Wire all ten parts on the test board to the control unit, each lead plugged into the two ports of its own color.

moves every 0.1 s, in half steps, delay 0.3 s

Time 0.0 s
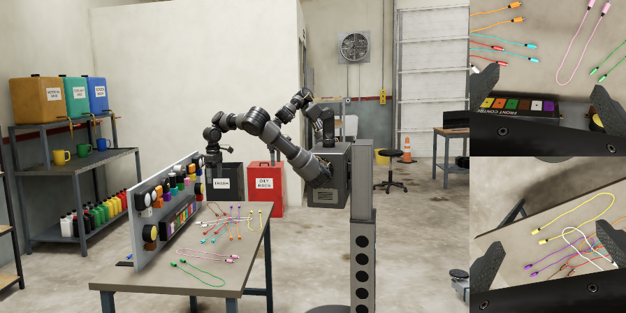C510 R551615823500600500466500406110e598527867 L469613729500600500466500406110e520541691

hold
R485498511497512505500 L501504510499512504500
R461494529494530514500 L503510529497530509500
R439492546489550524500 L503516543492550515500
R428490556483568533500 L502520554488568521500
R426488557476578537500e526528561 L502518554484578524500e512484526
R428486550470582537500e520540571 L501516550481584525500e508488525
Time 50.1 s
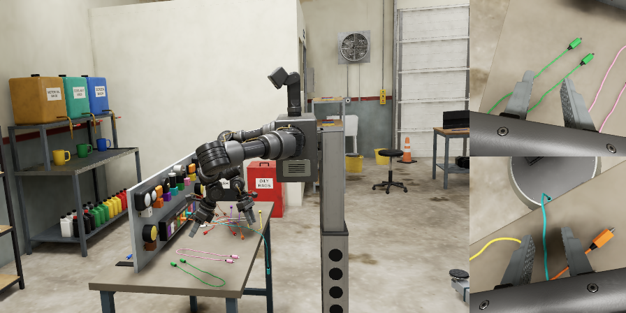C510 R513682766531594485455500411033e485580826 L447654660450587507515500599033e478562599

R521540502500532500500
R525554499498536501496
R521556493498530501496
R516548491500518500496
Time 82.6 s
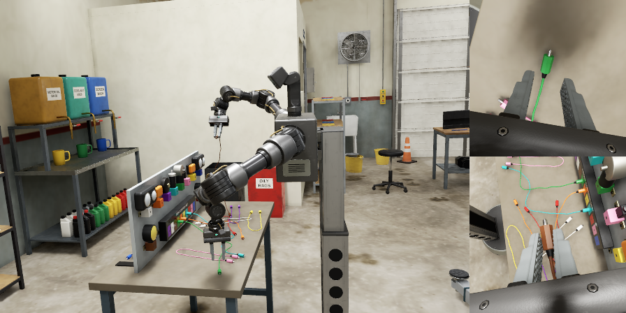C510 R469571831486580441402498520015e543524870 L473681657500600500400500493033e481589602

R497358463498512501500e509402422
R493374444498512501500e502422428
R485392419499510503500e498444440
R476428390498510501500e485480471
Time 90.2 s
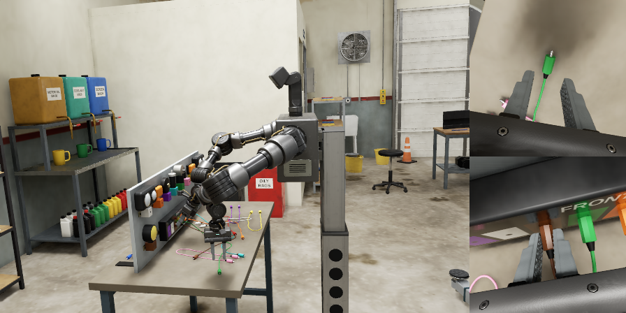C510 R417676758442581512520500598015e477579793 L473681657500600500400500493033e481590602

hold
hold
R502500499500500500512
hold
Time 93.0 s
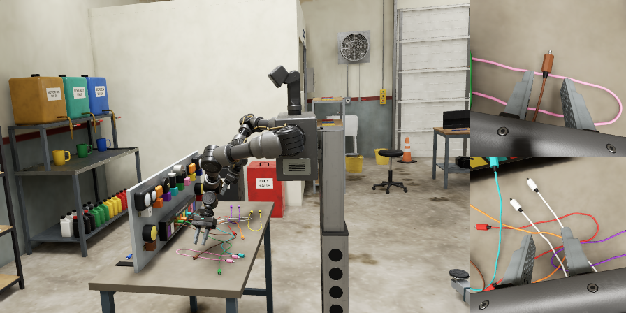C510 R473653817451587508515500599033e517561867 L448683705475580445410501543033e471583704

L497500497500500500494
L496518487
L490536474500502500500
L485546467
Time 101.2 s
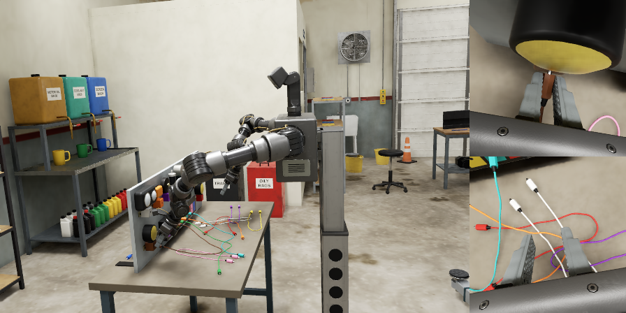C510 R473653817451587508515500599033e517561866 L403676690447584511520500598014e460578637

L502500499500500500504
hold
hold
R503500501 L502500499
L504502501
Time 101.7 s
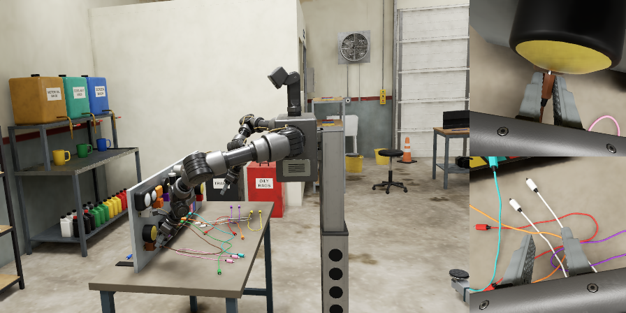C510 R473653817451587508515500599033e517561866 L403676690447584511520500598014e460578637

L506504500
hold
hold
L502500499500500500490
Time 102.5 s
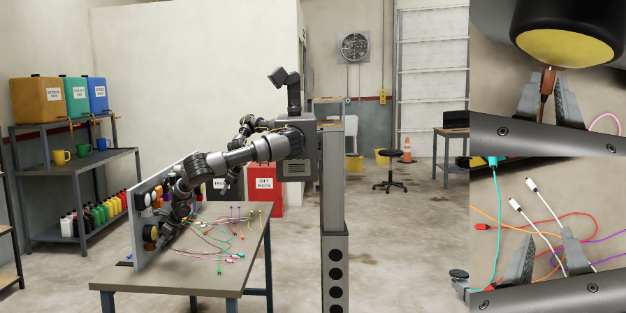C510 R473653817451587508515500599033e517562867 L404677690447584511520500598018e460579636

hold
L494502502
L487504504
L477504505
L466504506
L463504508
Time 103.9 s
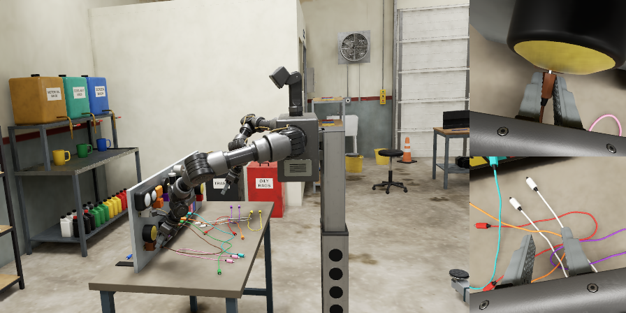C510 R474653817450586508515500599033e517562867 L403677690449586510520501598015e460579639

hold
hold
L500500500500500500500
hold
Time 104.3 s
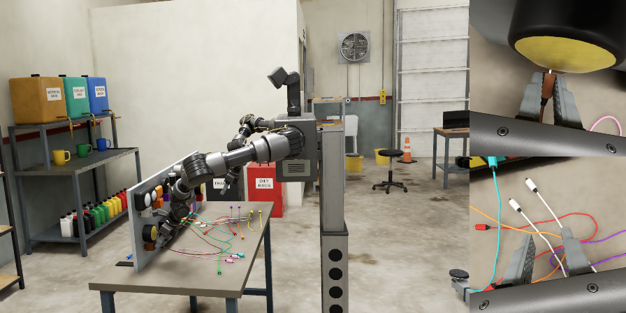C510 R473653818451587508515500599033e517561867 L403677690447584511520500598015e460579637

hold
hold
L500500500
hold
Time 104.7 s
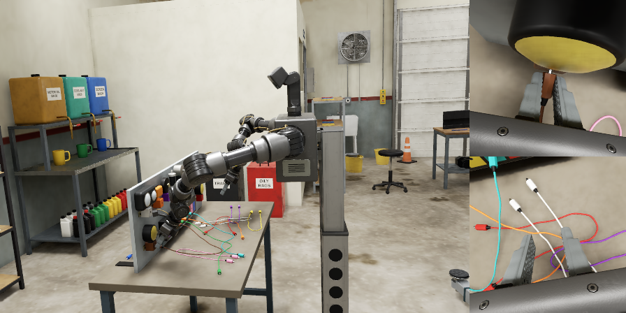C510 R473653817451587508515500599033e517561867 L403677690447584511520500598015e460579637

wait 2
L500500500500500500510
L500500500500500500504
L502500499
L504498499
L506498500
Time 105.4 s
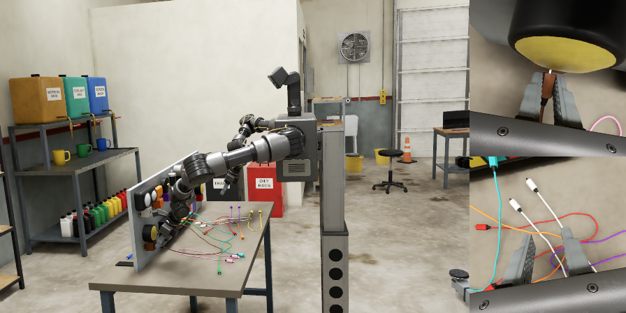C510 R473653817451587508515500599033e517561867 L403677690447584511520500598015e460579637

hold
hold
L502500499503500501489
hold
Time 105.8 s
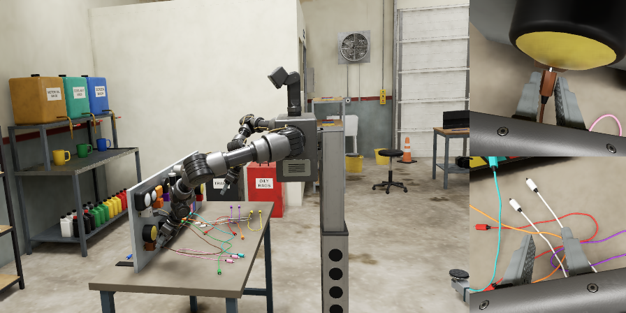C510 R473653817451587508515500599033e517561867 L404677690447584511520500598019e461579637

L500500500500500500500
hold
hold
hold
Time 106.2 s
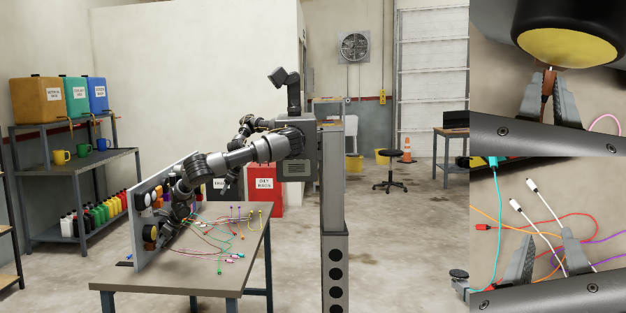C510 R473653817451587508515500599033e517561867 L404677690447584512520499598014e461580636

hold
L494502502
L486502502
L476504503
L466504506
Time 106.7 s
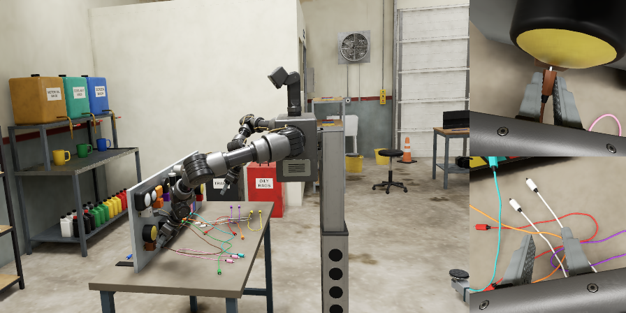C510 R473653817451587508515500599033e517561867 L404677690447584511520500598014e461579636

L460504506
L459502509501500504500
R492506502
L464502507
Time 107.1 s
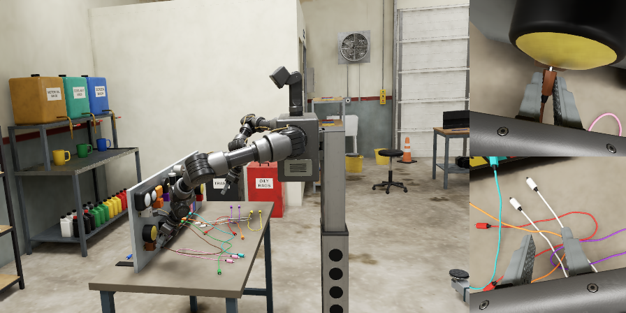C510 R474652817450586508515500599033e517561866 L404677690449585510520500598015e461580638

L480502504
L494502502
L499502503
R496500499 L499502503
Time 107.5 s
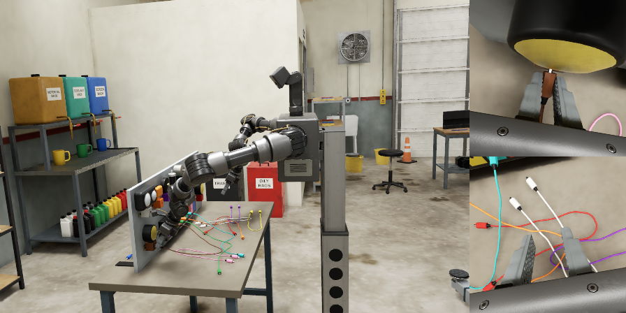C510 R474653817450586508515500599033e517562867 L403677690450586510521500598015e460580639

L496502501
hold
hold
L497502503501500502510
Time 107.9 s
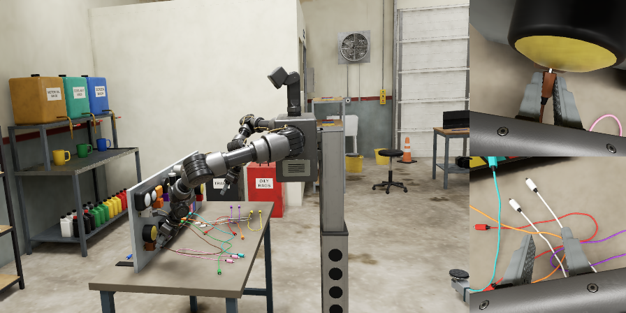C510 R473653817451587508515500599033e517562867 L403677690448585511520500598015e460579637

L498502501501500502504
L498502501
hold
L502496499502500506500
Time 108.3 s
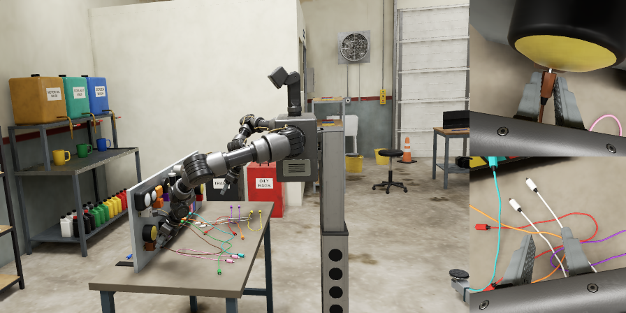C510 R473653817451587508515500599033e517561867 L403677690448585511521500598024e460580637

L506490500504500511500
L508490498504500513500
hold
hold
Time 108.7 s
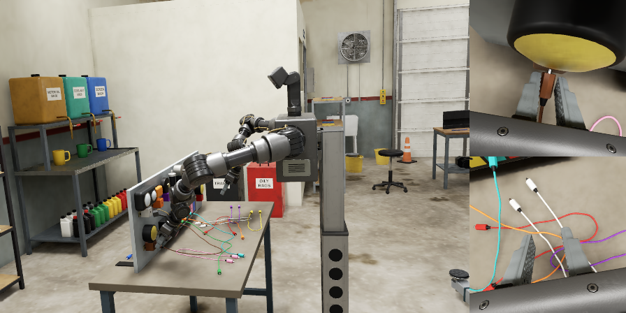C510 R473653818451587508515500599033e517561867 L403677690445583511520500598019e461580636

hold
L501502502502500512500
L501504502503500524500
L502506499505500530500
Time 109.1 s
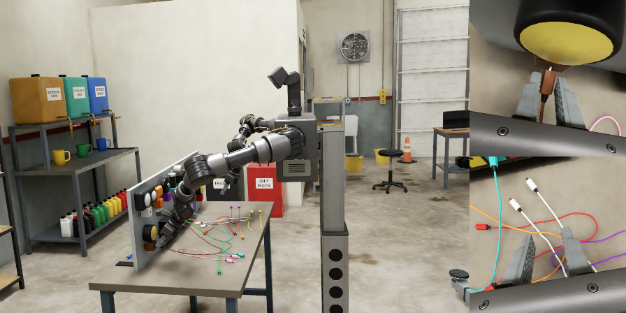C510 R473653817451587508515500599033e517561867 L404676690441580513520499598019e462580633

L500504500507500527500
L499502498
R500500500 L500502500
L498498501501500502500
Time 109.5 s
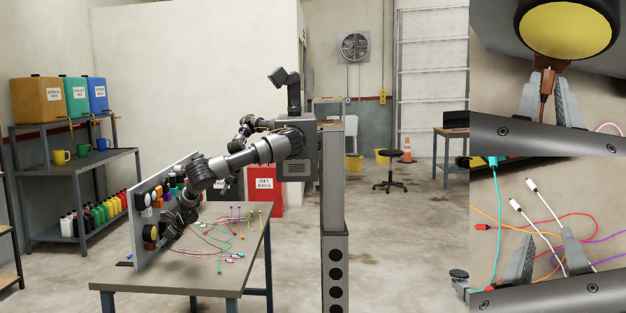C510 R473653817451587508515500599033e517561867 L404677690432572514520500598019e463584631

hold
L500500500500500500482
L500500500500500500500
hold
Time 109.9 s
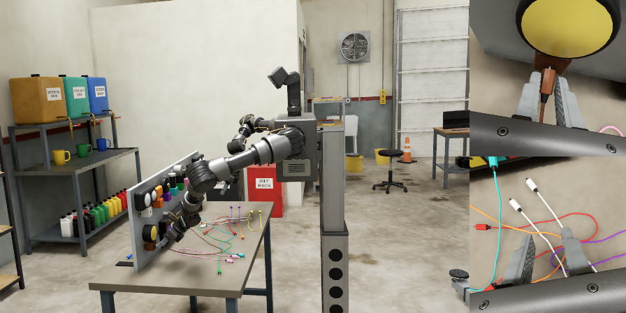C510 R473653817451587508515500599033e517561866 L404677690427567515520500598019e464585631

hold
L500498500498500494500
L500498500497500484500
L500496500495500477500
L500494500494500475500
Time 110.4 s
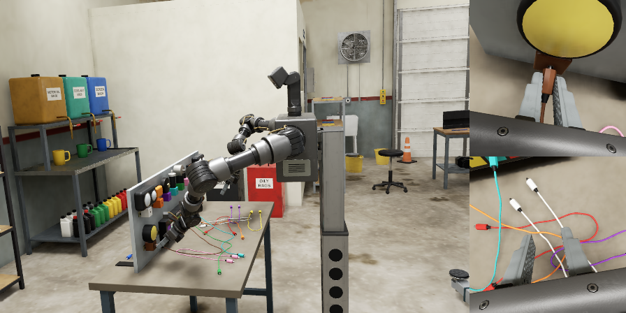C510 R473653817451587508515500599033e517561866 L404677690427567515520500598014e464586631

L496496501495500478500
L490496503
L485498505
L478500505
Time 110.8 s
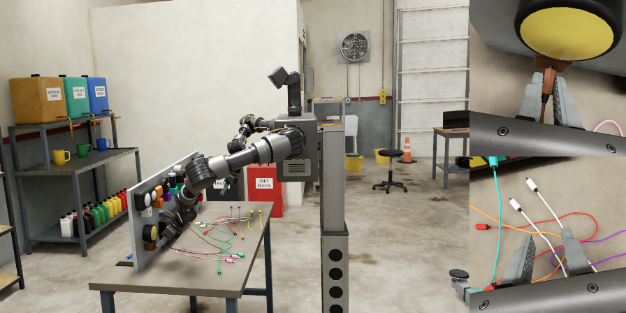C510 R473653817451587508515500599033e517561866 L404676690437577513520500598014e462582632

L477500505
L477500505
hold
R496504501
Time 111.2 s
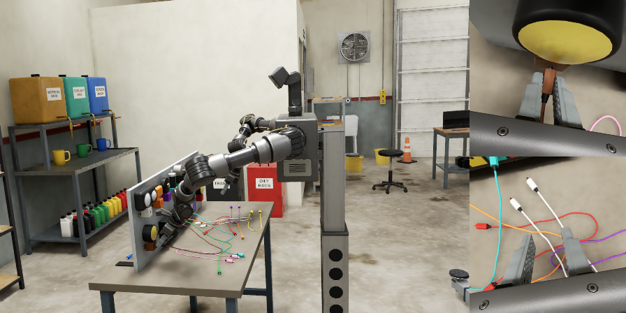C510 R473653817450586508515500599033e517561866 L404676690442581512520500598014e462581634

hold
L477500507
R494502502 L473498507502500506500
L467498508502500508500
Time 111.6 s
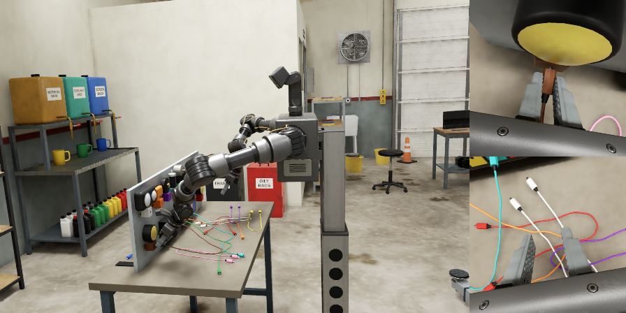C510 R474653817450586508515500599033e517561866 L404676690442581512520500598014e462581634

L466498506
L469498508502500508500
R494504500 L466498506
hold
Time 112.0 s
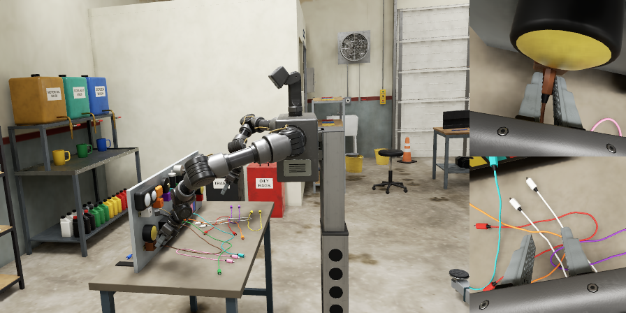C510 R473653817450586508515500599033e517561867 L403676690442581512520500598014e462582635

hold
hold
hold
L484498503502498506500
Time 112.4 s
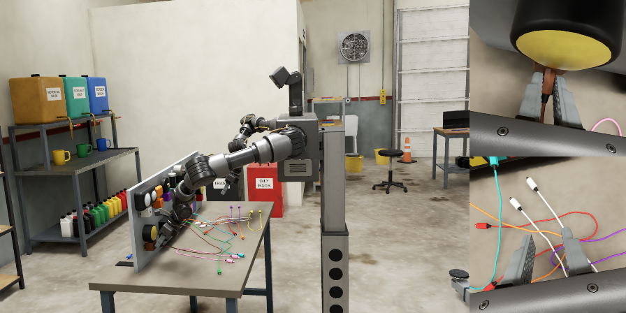C510 R474653817450586508515500599033e517562866 L403676690442581512521500598014e462582635

L500498500501498504500
L503498501503500501500
L503498501
hold
hold
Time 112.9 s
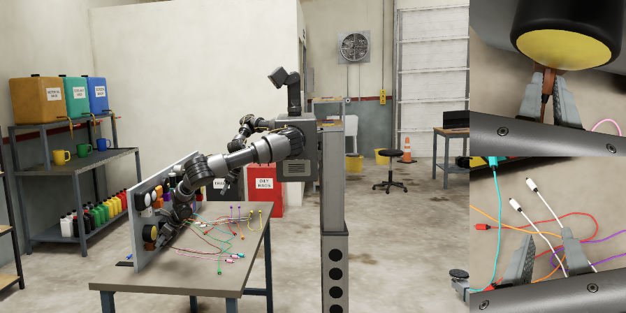C510 R473653817451587508515500599033e517562867 L403676690442580512520500598014e462582634

hold
L500500500500500500500
hold
hold
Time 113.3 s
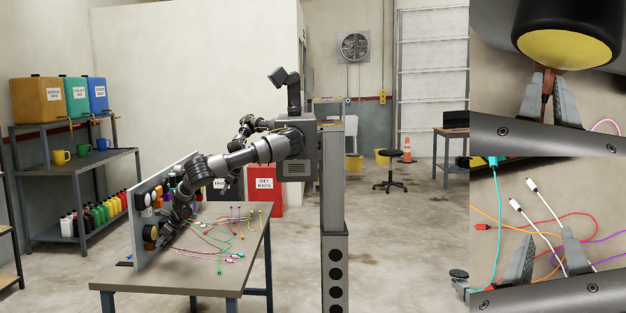C510 R473653817451587508515500599033e517562867 L403676690442580512520500598014e462582634

hold
L500500500
hold
hold
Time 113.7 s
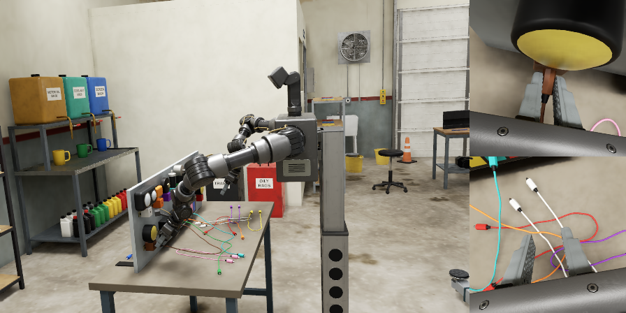C510 R473653817451587508515500599033e517562866 L403676690442580512520500598014e462582634

hold
L500500500500500500513
hold
hold
hold
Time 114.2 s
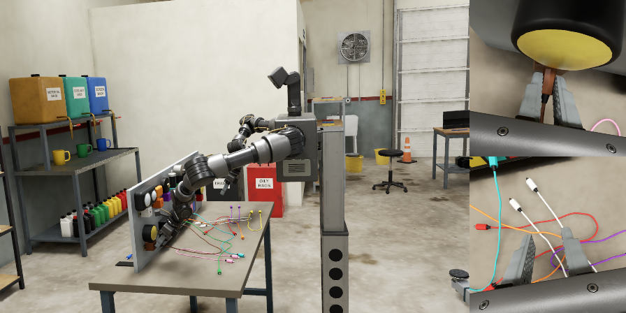C510 R473653817451587508515500599033e517562866 L403676690442580512520500598014e462582634

R498502501500498500500 L506494498
R484516501498494501500 L526472496
R468534504498488501500 L553446494
R454550506499480503500 L587432496499498496500
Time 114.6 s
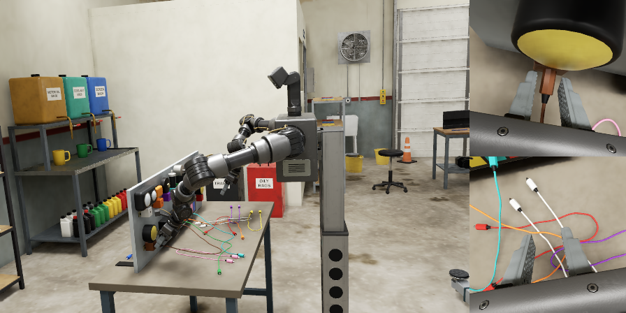C510 R473653817451587508515500599033e517562866 L403676690442580512520500598027e462582634

R445556507498472507500 L615430497498496492506e502454472
R437566507497464509500 L634440500498494488500e496454495
R428570506498460513500 L639450502498494486500e490456522
R428574504498460515500 L626460502496494487500e484464543
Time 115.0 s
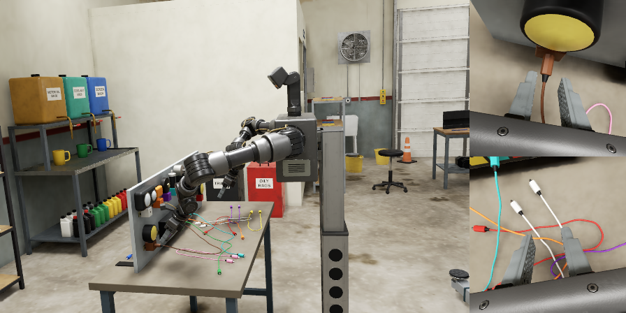C510 R469658818450587505510500600033e520567868 L410670689442580512520500598027e463576628

R430572499498466513500 L608468502497496490500e480466550
R444562497499476511500 L580476500498496492500e483466553
R460546492500486506500 L556484499e485464551
R481526491501492504500 L531492499
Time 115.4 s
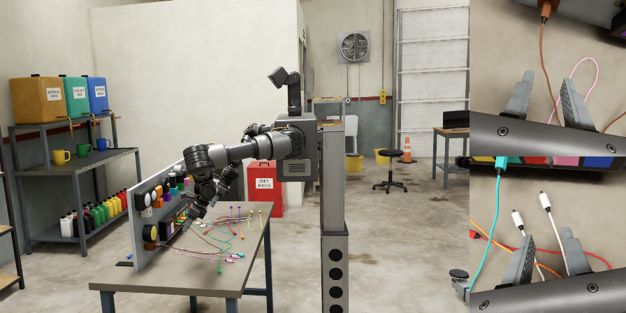C510 R456671819446583491486501599033e523577869 L436658689447584510517499599033e461568629

R492508496
hold
hold
R497502499500500500494
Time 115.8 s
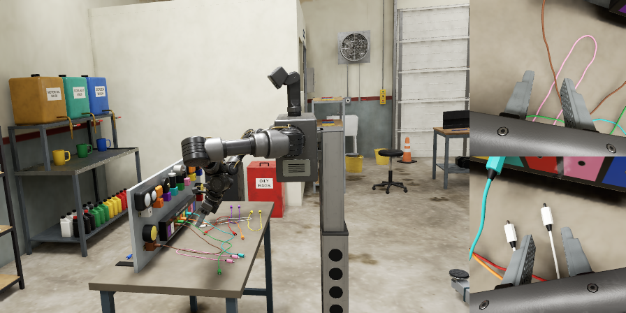C510 R446683818443580483471500596033e519584864 L451653690450586508515499599033e459562638

R484518495
R470536491
R460548487
R460548487 L500500500
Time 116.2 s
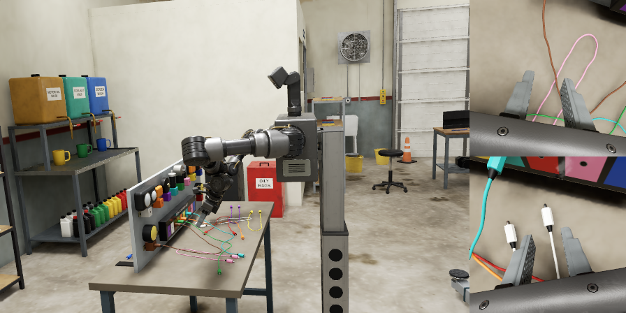C510 R445683818443580483471500596030e519584864 L451654689451587508514500599033e458562638

R469538489
R481528493
hold
R500504500500500500481
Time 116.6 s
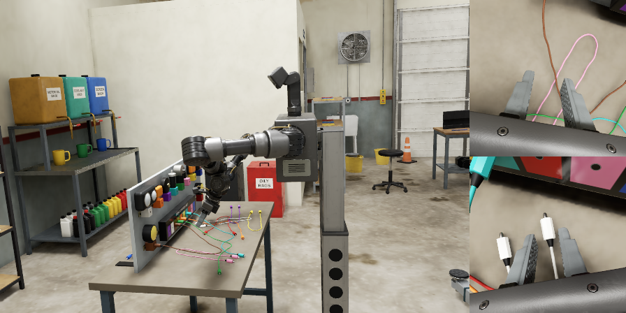C510 R438691816443580482471500596027e513591858 L451654690451587507514500599033e458562639

hold
hold
hold
hold
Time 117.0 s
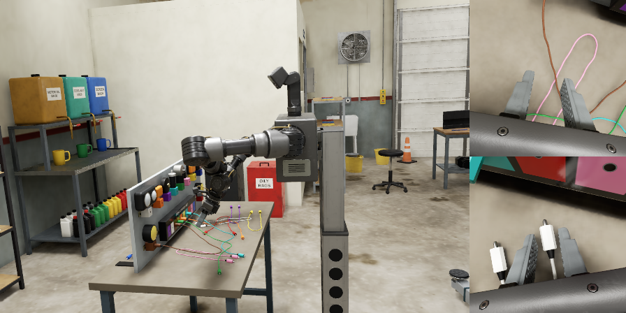C510 R436695815443580482471500596023e511593855 L451653690451587507515500599033e458562639

hold
R502468506500502500500e502474514
R506438519500506500500e512452530
R519430561500524500500e537446549
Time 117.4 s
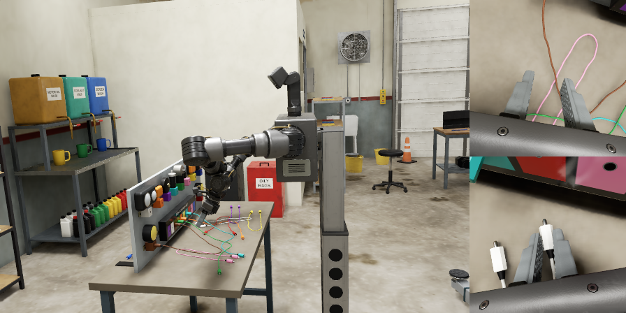C510 R436695815443580482471500596014e511593855 L451654690451587507515500599033e458562639

R535448604500546500500e557462555
R548474638500566500500e564480551
R551490649500580500500e556492539
R558500650500590500500e544498528
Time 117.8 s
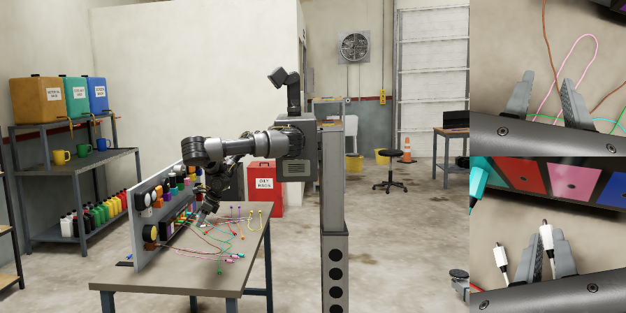C510 R439684823441580489481500598014e514587860 L451654689451587508515500599033e458562639

R562502644500596500500e531502518
R571502633502596499500
R579504624502594499500
R590504614502592499500
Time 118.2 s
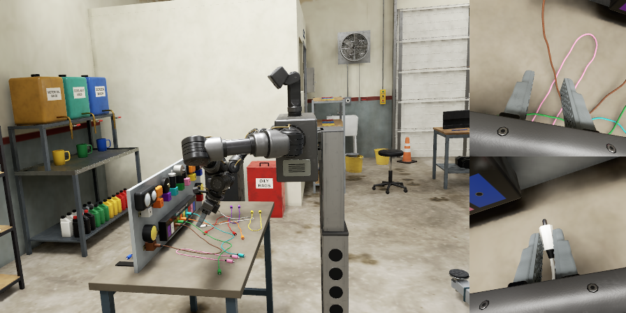C510 R449682852444580521535501594014e525584869 L451653690451587507514500599033e458562639

R602508610501592497500
R609510606501588497500
R610514604501584497500e508514500
R602526592500570500500e508516498
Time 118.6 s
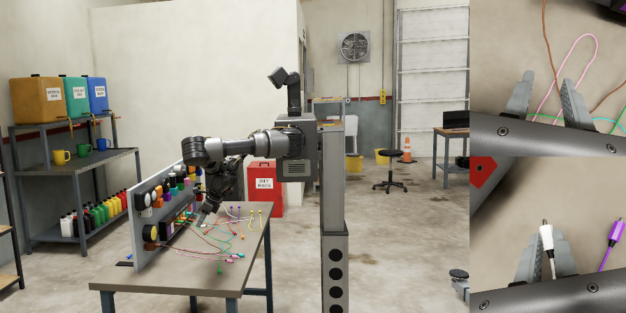C510 R463683873463580547580501560014e529586870 L451653690451587508515500599033e458562639

R582542573500554500500
R551552543499532498500
R522548518499514498500
R505530503
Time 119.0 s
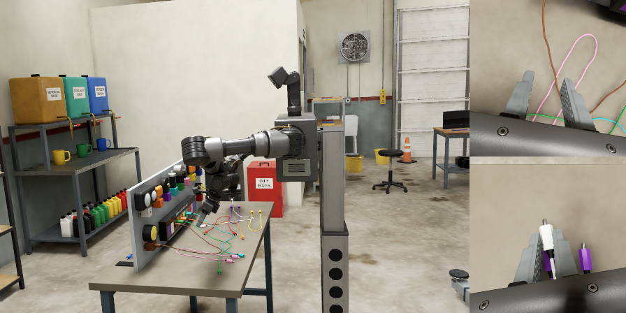C510 R486687895497580560600501505014e532589870 L451653690451587507515500599033e458562639

R502510499500500500519
R499500498
hold
hold
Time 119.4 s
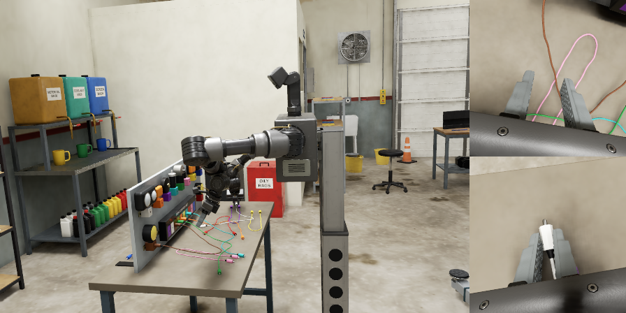C510 R491695899503580560600500495014e531594868 L451654690451587507514500599033e458562639

R499496498
R498482488
R499466475
R497456465
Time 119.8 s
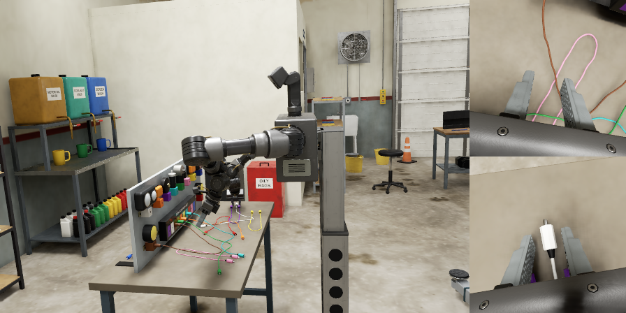C510 R491694899503580560600500495033e531594868 L451653690451587507515500599033e458562639

R499452465
R499458469
R499468477
R498484488
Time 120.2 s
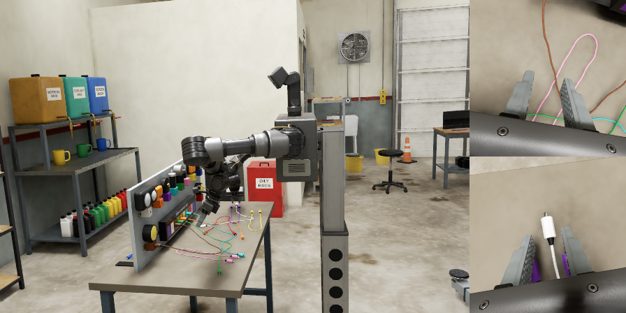C510 R490688894503580560600500495033e532591869 L451653690451587507514500599033e458562639

R499494496
hold
hold
R495494483 L496500474
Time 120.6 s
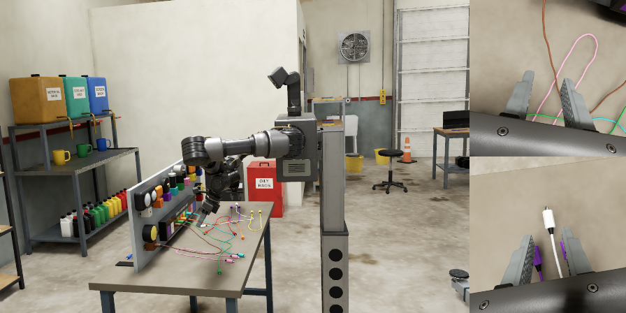C510 R490682890503580560600500495033e531589870 L451654690451587507515500599033e458562639

R487486464500498500500e474492489 L491500446
R480480450500496500500e461488483 L488500416500500500500
R477480446502496499500e454482481 L487500397
R474494452502494499500e453486477 L487500397
R476508464e457494476 L489500413
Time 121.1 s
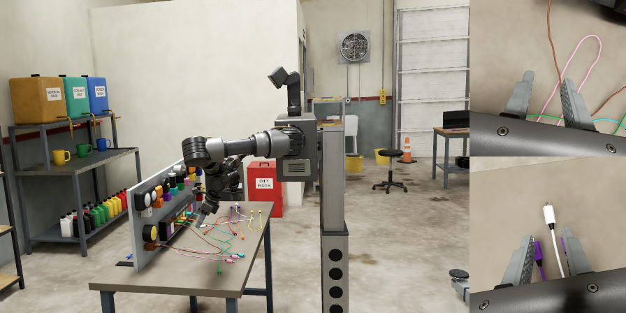C510 R489682887503580559600500495033e529589869 L450653686451587507515500599033e460562632

R485518486500496500500e474498483 L490498436
R490520503e486502490 L492498454
R498514507e494500495 L496498474
hold
